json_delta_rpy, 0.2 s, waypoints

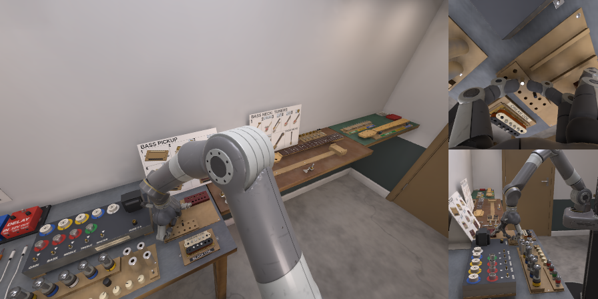R 461 359 23, 3 -1 -100, 95 -31 3, 12, tips 0 -19 158, 30 118 163, 0 16 160, -30 122 160. Base. Camera 28 153 745, 81 -4 -58, -5 -100 0

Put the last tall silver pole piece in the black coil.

{"arm": {"position": {"x": -0.1, "y": -0.1, "z": 0.2}, "rotation": {"roll": 0.1, "pitch": 0.0, "yaw": 0.0}, "grip": 0.07, "thumb": {"thumb_x": 0.0, "thumb_y": 2.1, "thumb_z": 0.0}, "index": {"index_x": 0.0, "index_y": 4.7, "index_z": -4.3}, "middle": {"middle_x": 0.0, "middle_y": -1.9, "middle_z": 0.0}, "ring": {"ring_x": 0.0, "ring_y": 3.3, "ring_z": -3.2}}, "base": {"forward": 0.1, "left": 0.0, "turn_left": 0.0}}
